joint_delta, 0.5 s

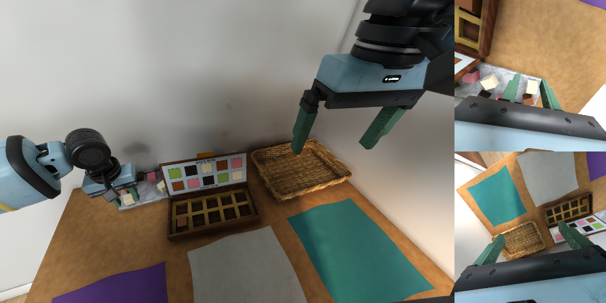R joints 132 44 -65 116 -63 115 -99, 384 -197 358, 0 0 -100, 0 100 0, 110. L joints 105 52 -84 106 81 -88 70, 497 267 79, 0 1 -100, -29 96 1, 41. Torso joints 397. Base. Head -6 43. Camera 200 -8 526, 73 -7 -68, -10 -99 0

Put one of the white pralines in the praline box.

R501500500500501500500500 L484482483397489540463500 B500500500 E499500
